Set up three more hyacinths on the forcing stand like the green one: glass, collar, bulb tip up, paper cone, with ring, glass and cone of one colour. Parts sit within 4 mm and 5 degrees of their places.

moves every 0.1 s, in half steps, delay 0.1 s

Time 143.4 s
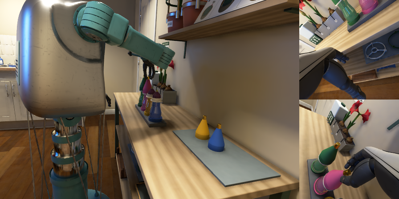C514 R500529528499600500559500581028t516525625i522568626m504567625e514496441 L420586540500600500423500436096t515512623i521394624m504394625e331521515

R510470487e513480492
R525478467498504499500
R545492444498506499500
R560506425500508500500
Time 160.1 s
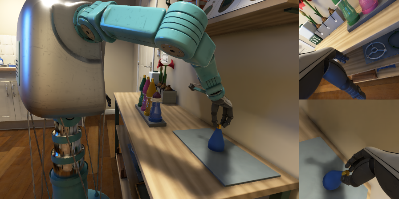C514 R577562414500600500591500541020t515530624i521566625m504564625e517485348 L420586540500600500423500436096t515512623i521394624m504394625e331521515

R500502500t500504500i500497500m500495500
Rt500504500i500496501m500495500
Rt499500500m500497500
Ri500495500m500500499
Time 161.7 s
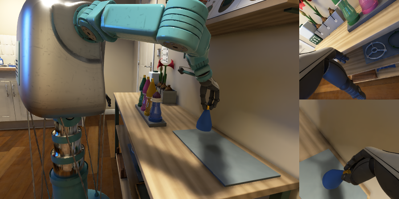C514 R563542429500600500588500548011t515533625i521559626m504558626e519481349 L420586540500600500423500436096t515512623i521394624m504394625e331521515

R436440567500490500500t500508498i500495498
R438440568500490500500t500506498i500496498
R437442570502490501500
R436444572500490503500t500505499i500497499
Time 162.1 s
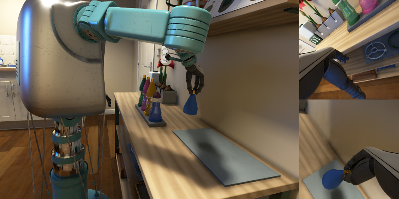C514 R549529443501600500584499554010t515533625i521558625m504558626e524484358 L420586540500600500423500436096t515512623i521394624m504394625e331521515

R434444570499488502500e535506577
R434444570500488500500e533502583
R433448572500490500500e531498591
R432452574500490500500
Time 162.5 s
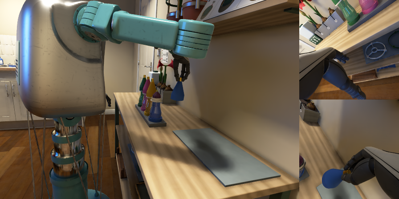C514 R535517458500600500580500560011t515533625i521558625m504558626e531485375 L420586540500600500423500436096t515512623i521394624m504394625e331521515

R429458574500488500500
R427468573500488500500t500507498m500497498
R430484570499490502500
R444502558502492501500t500506498
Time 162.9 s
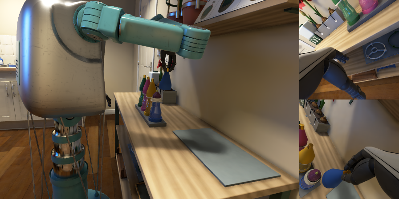C514 R520510474500600500575500567010t515533625i521559625m504558625e534485398 L420586540500600500423500436096t515512623i521394624m504394625e331521515

R464518538502494501500
R482522517500496500500t500506498
hold
Rt500505499
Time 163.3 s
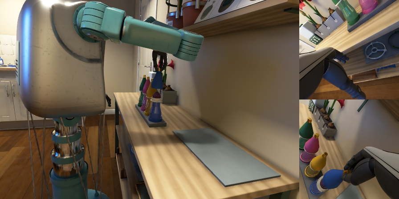C514 R513513481500600500572500569010t515533624i521559625m504558625e533487404 L420586540500600500423500436096t515512623i521394624m504394625e331521515

R500500500
hold
R500504500
R500516500498500499500
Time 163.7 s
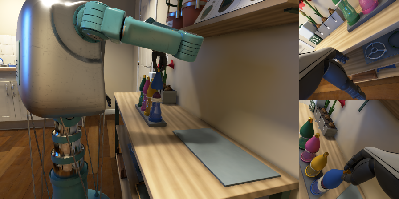C514 R513513481500600500572500570011t515533625i521558625m504558625e533487404 L420586540500600500423500436096t515512623i521394624m504394625e331521515

R500534500495500496500
R502550501
R500558500497500498500e496522492
R500550500
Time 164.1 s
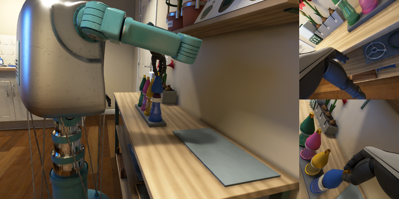C514 R514521481502600497572501570011t515533625i521558625m504558625e532491404 L420586540500600500423500436096t515512623i521394624m504394625e331521515

R500536500
R500526500
R500520500
R500512500
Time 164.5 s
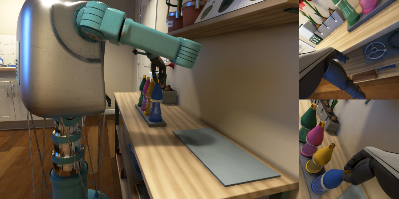C514 R514528481502600497572501569011t515533625i521558625m504558625e531494402 L420586540500600500423500436096t515512623i521394624m504394625e331521515

hold
hold
hold
R500500500t500503500i500499500m500499500
R499502502t500501500i500499500m500499500
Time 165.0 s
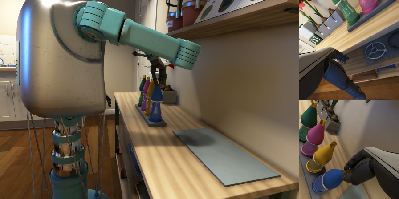C514 R514529481502600497572501569011t515532625i521559626m504558625e531494402 L420586540500600500423500436096t515512623i521394624m504394625e331521515

Rt500499500i500501500m500501500
Rt500498500i500502500m500502500
Rt500498500i500503500m500503500
Rt500497500i500503500m500503500
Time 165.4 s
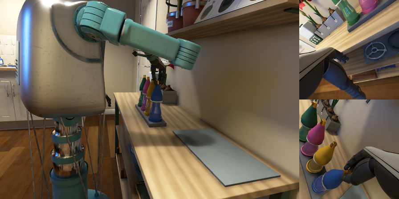C514 R514529481502600497572501569014t515531625i521560626m504560625e531494402 L420586540500600500423500436096t515512623i521394624m504394625e331521515

Rt500494500i500508500m500508500
R500494500t500500499i500502500m500502500
R500476500t500496499i500506500m500506500
R496454499t500492500i500509500m500509500
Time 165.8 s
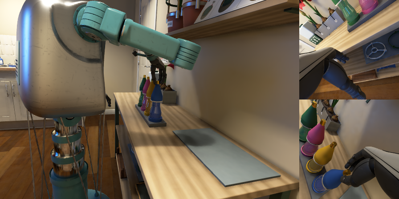C514 R514528481502600497572501569023t515528624i521566626m504565625e531493403 L420586540500600500423500436096t515512623i521394624m504394625e331521515

R483438502t500485500i500515500m500515500
R465434506502500501500t500487500i500513500m500513500e505460536
R437444510e503442552
R415460513503500502500e495430566
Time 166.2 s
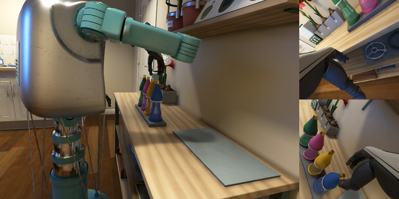C514 R506515482502600498572500570053t515513624i521581626m504581625e532485410 L420586540500600500423500436096t515512623i521394624m504394625e331521515

R402478516e485426576
R406490514e482430574
R426496512500500503500e477440560
R450500507e483458539
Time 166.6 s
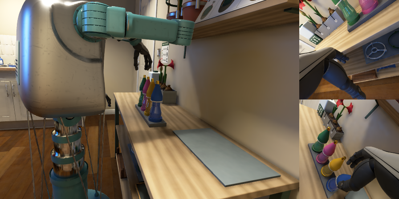C514 R487512485501600499572500570055t515512624i521582626m504581625e528471425 L420586540500600500423500436096t515512623i521394624m504394625e331521515

R475500503e490478520
R492500501502500501500
hold
hold
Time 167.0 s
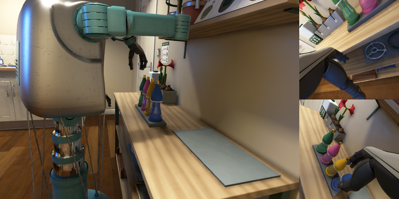C514 R484512486500600500572500569055t515512624i521582626m504581625e527468428 L420586540500600500423500436096t515512623i521394624m504394625e331521515

hold
hold
hold
hold
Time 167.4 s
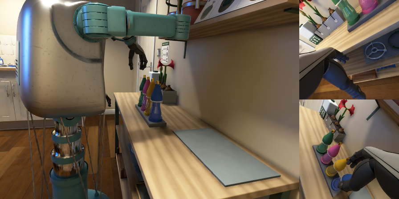C514 R484512486500600500572500569055t515512624i521582626m504581625e527468428 L420586540500600500423500436096t515512623i521394624m504394625e331521515

hold
hold
hold
hold
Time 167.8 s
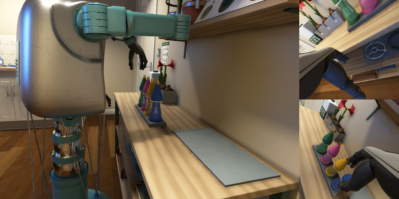C514 R484512486500600500572500569055t515512624i521582626m504581625e527468428 L420586540500600500423500436096t515512623i521394624m504394625e331521515

done
